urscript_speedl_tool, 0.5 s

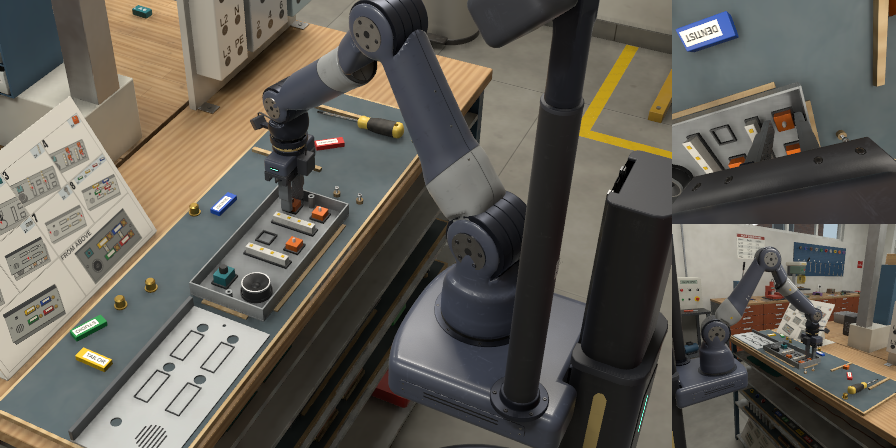R -103 1252 1575, 0 100 0, 47 0 88, 32. Base. Camera 1293, -1 64 77, 100 2 0

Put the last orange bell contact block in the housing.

speedl(in_tool([0.014, 0.022, -0.047, 0.00, 0.00, -0.04]), a=5)
rq_move(181)
set_base([0.000, 0.000, 0.000])
